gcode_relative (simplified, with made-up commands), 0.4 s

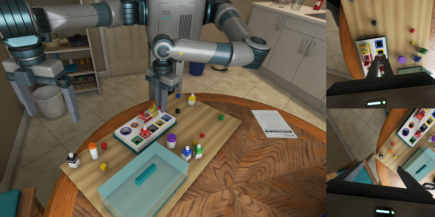R 647 -481 1014, 0 0 -100, 35 94 0, 128. L 497 -138 887, 0 0 -100, 77 64 0, 16. Camera 1129 -252 1382, -78 15 -61, 17 99 3

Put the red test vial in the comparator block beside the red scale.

T1 G91 G1 X0.0 Y0.1 Z0.0
T2 G91 G1 X-27.6 Y-33.4 Z-29.9 A0.0 B-0.1 C0.3 S7.7
